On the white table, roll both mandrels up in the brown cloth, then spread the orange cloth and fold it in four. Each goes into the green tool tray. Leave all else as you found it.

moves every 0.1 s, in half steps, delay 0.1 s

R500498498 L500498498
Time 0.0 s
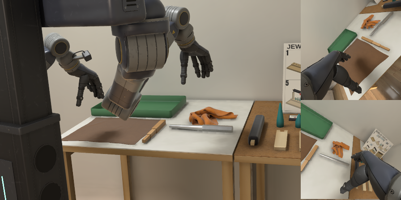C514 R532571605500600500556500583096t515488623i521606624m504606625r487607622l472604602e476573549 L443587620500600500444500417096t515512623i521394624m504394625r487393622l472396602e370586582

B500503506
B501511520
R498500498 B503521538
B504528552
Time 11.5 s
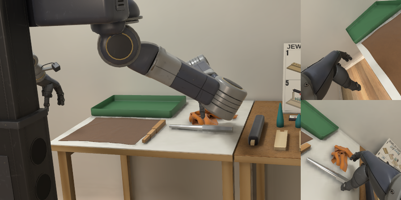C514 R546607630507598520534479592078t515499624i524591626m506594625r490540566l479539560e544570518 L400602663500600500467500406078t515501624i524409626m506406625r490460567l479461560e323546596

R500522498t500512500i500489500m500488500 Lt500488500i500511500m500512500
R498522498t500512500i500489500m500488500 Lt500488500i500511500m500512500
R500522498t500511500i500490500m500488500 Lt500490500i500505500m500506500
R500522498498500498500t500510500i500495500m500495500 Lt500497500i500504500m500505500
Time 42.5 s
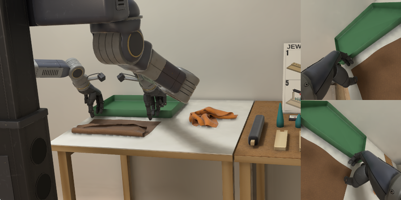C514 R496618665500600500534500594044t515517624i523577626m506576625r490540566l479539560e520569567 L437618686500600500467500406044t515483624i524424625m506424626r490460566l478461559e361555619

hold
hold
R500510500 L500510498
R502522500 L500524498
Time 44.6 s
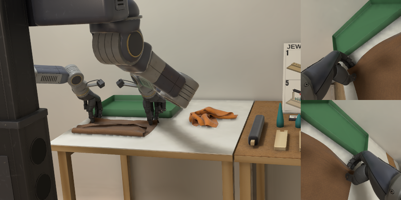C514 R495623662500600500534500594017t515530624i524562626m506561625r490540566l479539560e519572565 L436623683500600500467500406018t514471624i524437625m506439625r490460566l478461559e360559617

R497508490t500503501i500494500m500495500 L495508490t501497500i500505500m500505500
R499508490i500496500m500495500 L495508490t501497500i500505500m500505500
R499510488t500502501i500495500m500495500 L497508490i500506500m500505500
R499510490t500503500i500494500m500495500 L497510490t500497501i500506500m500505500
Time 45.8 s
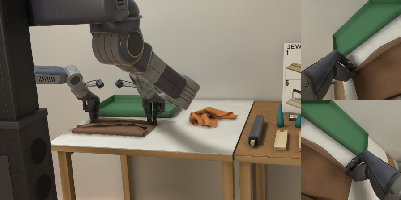C514 R495623661500600500533500594000t515537625i525550626m506551626r490540564l479539558e519573564 L435623682500600501467501406000t514464625i524452625m506450626r490460565l479461559e359560616

R500510496r500500497l501501497 Lr500500497l501499497
Rr500500497 Lt502479493r500500497
Rm501490495l500500498 Ll501500498
R500504494r500500497l500500498 L498504496r500500497l500500498
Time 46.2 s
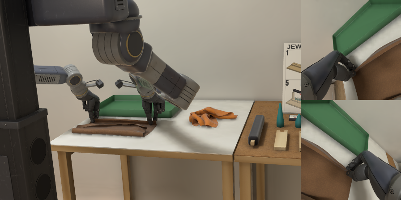C514 R494623661500600500533500594000t514538625i523550626m505550626r491540561l479540555e519573564 L435623682500600501467501406000t515464625i524453625m508451626r490460561l479460556e359560616

R497476484l500500498 L495476486l500500498
R492444472r500501497l500501498 L492444472r500499497l500500498
R487422459l500501498 L487420459r500499497l500499498e464470498
R482422447l500501498 L482422447l500499498e462470497
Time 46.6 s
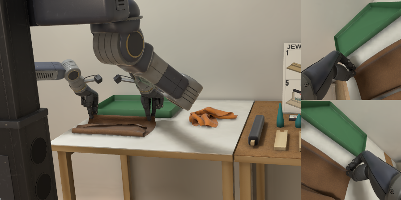C514 R493614656500600500534500594000t515537625i523550626m506550626r491541558l479541553e522572562 L434613677500600500467500406000t515463625i525452625m508451627r490460558l479460553e354556616

R480448437r499501498 L477448435r500499498e459484487
R477476429498498500500l500501499 L475476430l500499499e460498479
R475492422r499501499 L473492424r500499499l500499499e462506475
R472500418r500502499e509524461 L472502418r500498499e460512471
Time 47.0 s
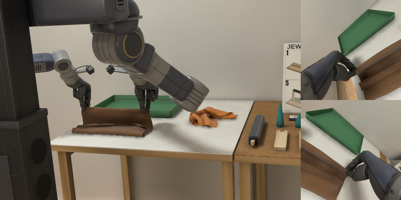C514 R487606639500600500533500594000t515537625i523550626m506550626r490542556l478542551e526575555 L427606660500600501467501406000t515463625i525452625m508451627r490458556l478459551e344555611

R474522420e505530456 L474522420
R477542429e497536452 L477542429
R482552445e491536455 L482552445
R485552459e489530459 L487552459
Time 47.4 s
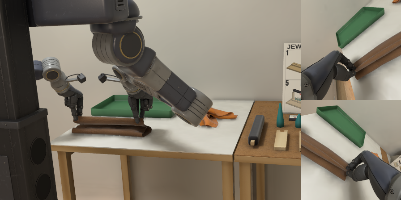C514 R482615625500600500533500594000t515537625i523550626m506550626r490543556l478542551e526583545 L423615646500600501467501406000t515463625i525452625m508451627r490457556l478458551e337561604

R490550469e492524465 L490550471
R492544478 L492544478m497511494r499500500
R497526488t501512495i499496498m500497496r500499502l500499501 L495526486t501487495i498502499m498504496r499501502l500501501
R500508494t500498499i501509501m500509499r500498506l501499502 L500508494t500501498i500490501m498492498r500502506l500501503
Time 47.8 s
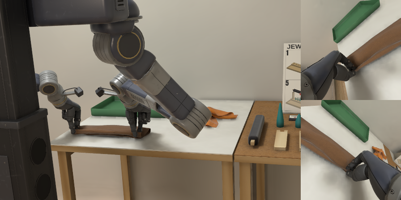C514 R481622622500600500533500594000t515537625i524550626m506551626r490543556l478542551e524587539 L421622642500600500467500406000t515463625i524452625m509450627r490457556l478459551e335565599

Rt500489500i501516501m500517500r500499506l501498507 Lt500510499i501482501m499483499l501503506
Rt500487500i501519499m500517500r500498508l500498505 Lt500513500i500481500m499482499r500501508l501502507
Ri499517497m500511500r500499505l500499503 Li499486500m499486501
Ri499514497m500504500r500499503l500500502 Li499494499m499495500r500501503
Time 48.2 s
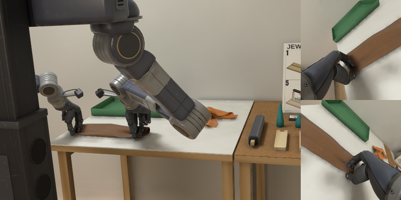C514 R481622621500600499533501594028t515525624i524568624m507569625r490540565l478539557e524587538 L421623642500600500467500406028t515474624i524432625m507431625r490459565l479461559e335566599

Rt500499500i499509498r500500501 Lt500501500i499499500r500500501
hold
Ri500502500m500499500l500500501
Ri500500501
Ri501499502
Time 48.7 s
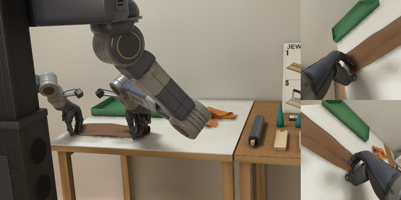C514 R481622621500600499533501594031t515525624i523574623m507568625r490540566l478539559e524587539 L421622642500600500467500406028t515475624i523432625m506431625r490460566l479461559e335566599

Ri501498502l501500501
R500500498i501497501
Ri500497501
Ri500497501
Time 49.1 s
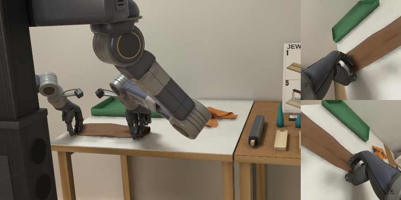C514 R481622622500600499533501594029t515525624i524570625m507568625r490540566l479539560e524587538 L421623643500600500467500406028t515475624i523432625m506431625r490460566l479461559e335565599

hold
R500492500i500498500 L502490498
R498468504 L504466502
R495444512500500502500t500494500i500505500m500506500 L513444507498500498500t500506500i500494500m500494500
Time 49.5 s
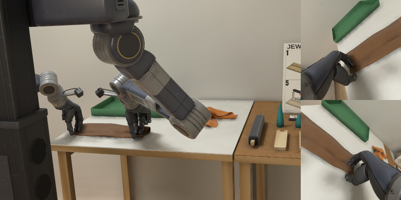C514 R481620622500600499533501594028t515525624i524568626m507568625r490540566l479539560e524586540 L422619643500600500467500406028t515475624i523432625m506431625r490460566l479461559e336564600

R486432533501500510500t500486500i500514500m500515500e503472550 L531434518493500490500t500515500i500485500m500486500e518472533
R480436552501500518500t500480500i500520500m500520500e500468556 L546436527491500485500t500520500i500480500m500480500
R480454556503500520500e495474548 L548454529491500485500m500485500
R483482545503500516500 L540482523491500487500
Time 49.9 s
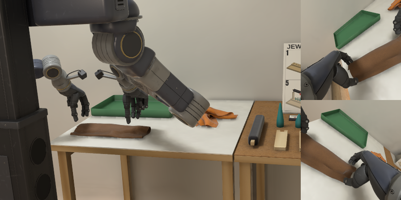C514 R477607632490599500533503594065t515507624i524587626m507587625r490540566l479539560e524580551 L431607648509599494467497406065t515493624i523413626m506413625r490460566l479461559e340560607

R488520527 L525520514
R493542513 L512542505
R498530502 L504530500
R500510498 L500510498
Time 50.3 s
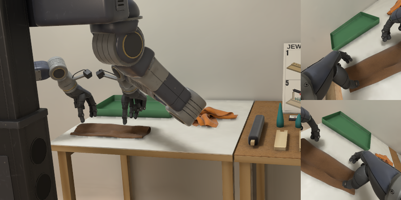C514 R475613636486599501533504594070t515504624i524589626m507589625r490540566l479539560e522582551 L434613650512599492467496406070t515495624i523411626m506411625r490460566l479461559e343563607

hold
hold
R500520496500504500500 L502518502500504500500
R500540494500506500500 L504538506500506500500
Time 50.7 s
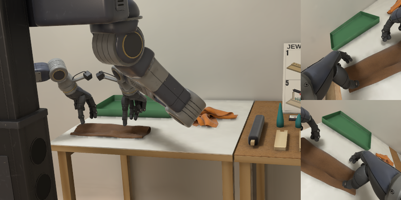C514 R475616636486599501534504594070t515504624i524589626m507589625r490540566l479539560e521583550 L434616651511599492465496406070t515495624i523411626m506411625r490460566l479461559e343564606

R500546496 L504544504500506500500e506512496
R500538498500502500500 L502538500e504510496
R500524498 L500522498e504510496
L500508496e502506498
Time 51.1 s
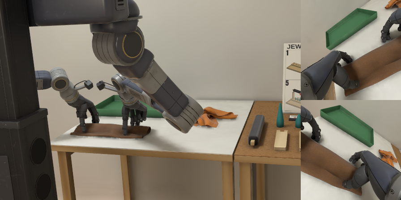C514 R475623636486599501536504593070t515504624i524589626m507589625r490540566l479539560e519586548 L435622651511599491463496407070t515495624i523411626m506411625r490460566l479461559e344567605

Le502500502
Rt500505500i500497500m500496501 Lt500494500i500504500m500504500
Rt500506500m500495500 Lt500493500m500505500
Rt500506500i500496499 Li500504500m500505500
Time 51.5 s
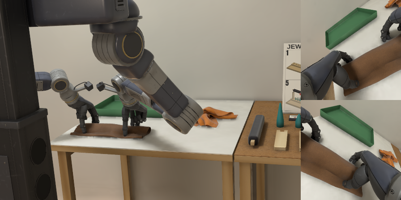C514 R475623636487599502536503593063t515508624i524586626m507586625r490540566l479539560e519586548 L435623651511599491463496407061t515490624i523414626m506414625r490460566l479461559e344567605

Rt500505500i500496500m500495500 Lt500495500i500504500m500505500
Rt500505500i500495500m500495500 Lt500496500i500505500m500505500
Ri500495500 Lt500496500m500505500
Rt500504500i500495500m500495500 Lt500496500i500505500m500505500
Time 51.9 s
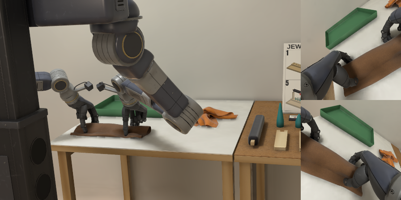C514 R475623636487599501536504593054t515513624i524581625m507582625r490540566l479539560e519586548 L435623651511599491463496407052t515486624i523419626m506419625r490460566l479461559e344567605

Rt500504500i500495500m500496501 Lt500496500i500505500m500505500
Rt500504500i500495500m500496500 Li500505500m500505500
Rt500504500i500495500m499496500 Lt500496500i500505500m500505500
Rt500504500i500495500m499495500 Li500505500m500505500
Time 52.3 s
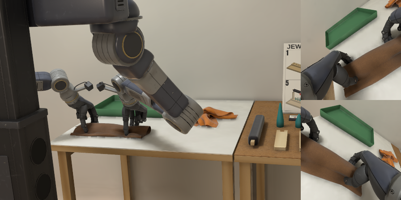C514 R475623636486599501536504593047t515516624i524577625m507578625r490540566l479539560e519586548 L435623651511599491463496407043t515482624i523424626m506425625r490460566l479461559e344567605

Ri500495500 Lt500496500i500505500m500505500
Rt500505500i500494500m500496501 Lt500496500i500505500m500505500
Ri500494500m500495500 Li500506500m500505500
Rt500501500i499493500 Lt499495500i500506500m500505500
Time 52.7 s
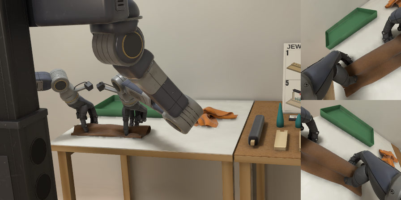C514 R475623636486599501536504593044t515515625i524575626m506575626r490540566l479539560e519586548 L435622651511599491463496407036t516480625i523429626m506430626r490460566l479461559e344567605

Ri499498500m500494500 Li500507500m500506500
Ri499499499 Lt500498499i500508499m500506499
Rt500502500m500495500 Li500509499m500506499
Rt500506499i500494499m500497499 Li500509499m500507499
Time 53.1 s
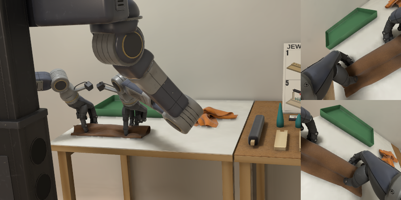C514 R475622636487599501536504593046t515512625i523574625m506573626r490540566l479539560e519586548 L435622651511599491463496407033t516483624i524434626m506436625r490460566l479461559e344567605

Rt501514499i500490499m500494498r500500498l500500498 Lt500494500i500504499m500501500
Rt501522497i499487498m500491497r500500497 Lt500486498i499507498m500504498r500500498l500499499
Rt501523496i499488497m500491497l500500497 Lt501476496i498510496m499507496r500500497l501500497
Rt501517496i499489498m500492498r500500497 Lt501478495i498511497m499509497
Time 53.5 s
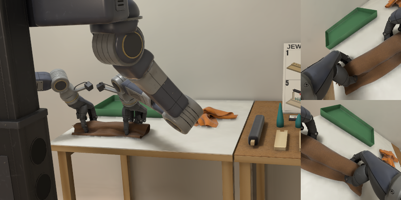C514 R475623636486599501536504593025t516525623i523565624m506564623r490540563l479540557e519586548 L435623651511599491463496407016t516472623i523440624m506441623r490460564l479461557e344567605

Rt501513497r500500497l501500498 Lr500500497l501499497
Rt501514497m500494499r500500497l501501498 Lt501486496i499508498m500504499r500500497l501499498
Rt501516496i499490498m499493499r500500497l501501498 Lt501485496i499509498m500503500l500500498
Rt501517496i499490498l500500498 Lt502484496r500500497l500500498
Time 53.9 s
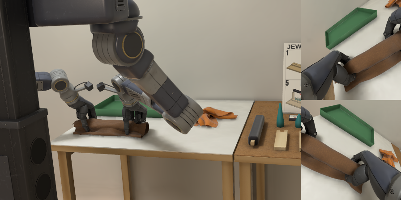C514 R475623636486599501536504593020t516526624i523562625m506561623r490540560l479540555e519586548 L435623651511599491463496407010t515469623i523443624m506447622r490459561l479460555e344567605

Rt501513497r500501497l500500498 Lt501485496i499509498m500503500l500500498
Rt500508499i499494499m500498500l500500498 Lt501484495i499510497m500504499r500499497l500499498
Rt500506499l500501498 Lt501484495l500499498
Rt500507499i500495499r499501499 Lt502483495i499509498m500504499r500499498
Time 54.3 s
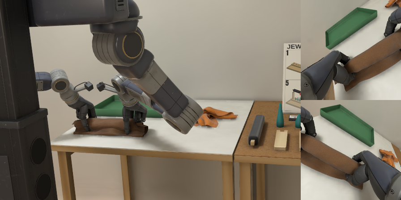C514 R475623636486599501536504593020t515525624i523561625m506560624r491541557l479540552e519586548 L435623651511599492463496407006t515468623i523446624m506448623r490459557l479460552e344567605

Rm500498500 Lr500499499l500499499
R502496498t500509498i500494499r499501499l500501499 L502496498i498509497m500505498
Rr500501499 Lt501482495i498510497r499499499
R500498498t501510498m500498499r500502499 Lm500506498
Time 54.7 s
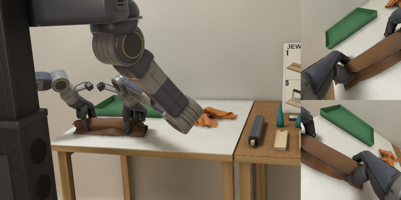C514 R475623636486599501536504593019t515525624i524560625m506559624r490542556l478542551e519586548 L435622651511599491463496407005t516467623i524446625m506448623r490458556l478459551e344567605

Ri499495499
Rm500498499 L500498498t501483494i497511496m499506497r500499500
Lt501482494i497512496m499506497
R500492498 L500492498
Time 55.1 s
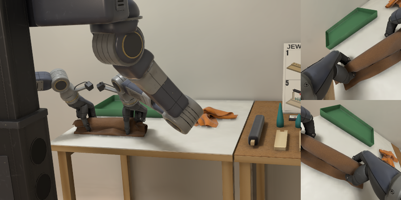C514 R475623636486599501536504593019t514526624i524559625m506559624r490543556l478542551e519586548 L435622651511599491463496407001t516465623i524447625m506451623r490457556l478458551e344567605

R500474498t501510498 L500474498
R500452500t501501500i500499500m500497501r500497511l501497509e511480517 L502452500m500505498
R502436506e514470529 L502436506t501482494
R507422516i500499500m500496501e513464539 L507422514i497511496
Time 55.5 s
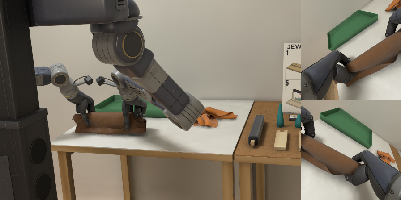C514 R475614636486599501536504593020t515524624i524560626m506558626r490540563l479539558e521582551 L435614652511599492463496407001t516466624i524448626m506452623r490457556l478458551e344562608

R510410529m500494500r500500503e511454549 L512410527m499505497
R513410537t500503500e508448552 L514410535
R508444524m500493499e504466532 L510442523
Rm500492499
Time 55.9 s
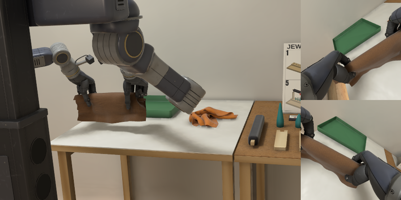C514 R477597643486599501535504593020t515522625i524559626m506556627r490540566l479539560e523573560 L437597658511599491463496407001t516466624i524448626m506452623r490457555l478458551e347553614

Rm500491498
Rt501512498i499496499m500494496
R500500498t501520496i499492498m499490494r500500497l500500498
Rt502527493i498489496m498487492l501500497
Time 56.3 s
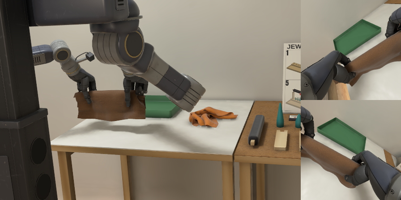C514 R477597643486599501536504593018t515523625i524557626m507555627r490540564l479539559e523573560 L437597658511599491463496407001t516466624i524448626m506452623r490457555l478458551e347553614

Rr500500497
Rr500500497l501501497
Rr500500497
Rl500500498
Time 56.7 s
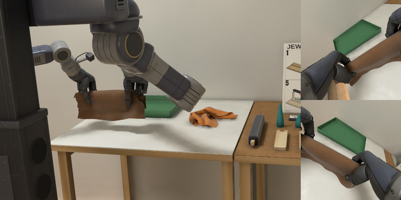C514 R477598643486599501535504593016t514524625i524556625m504555627r490540561l479540556e523573560 L437597658511599491463496407001t516465624i524448626m506452623r490457555l478458551e346553614

R500498498r500500497l500500498 B501499500
Rl500500498 B503499500
Rr500501497l500501498 B504499500
Rl500501498 B504498500
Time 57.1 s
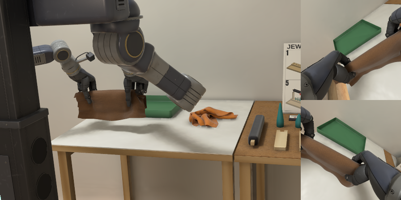C514 R478597643486599501535504593016t515524625i524556625m504555627r490540559l479540553e524573561 L438597659511599491463496407000t516465624i524448626m506452623r490457555l478458551e347553614

Rr500501498 B505497500
Rr500501498 B506497500
Rl500501499 B507497500
Rr500501499 B507497500
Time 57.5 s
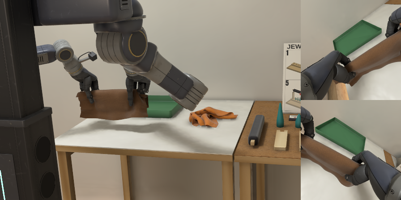C514 R480597645486599501535504593016t515524625i524556625m504555627r490542556l478541552e526573563 L440597661511599491463496407000t516465624i524448626m506452623r490457555l478458551e349553616

Rr499502499 B508497500
B508496500
B509496500
B509496500
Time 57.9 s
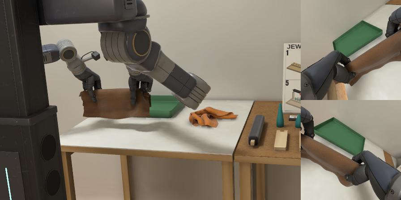C514 R483597649486599501535504593016t515524625i524556625m504555627r490543556l478542551e528573566 L443597664511599491463496407000t516465624i524448626m506452623r490457555l478458551e352553619

B509496500
B509495500
B510495500
B510496500
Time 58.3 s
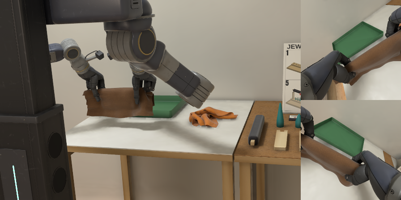C514 R486597651486599501535504593016t515524625i524556625m504555627r490543556l478542551e531573569 L446597667511599491463496407000t516465624i524448626m506452623r490457555l478458551e355553622

B510496500
B509496500
B509496500
B509496500
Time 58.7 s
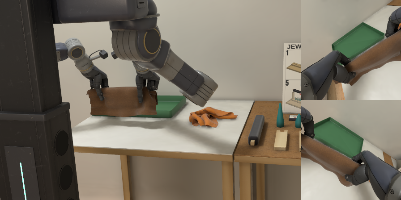C514 R489598655486599501535504593016t515524625i524556625m504555627r490543556l478542551e534573572 L449597670511599491463496407000t516465624i524448626m506452623r490457555l478458551e358553626

B508496500
B508496500
B507497500
B506497500
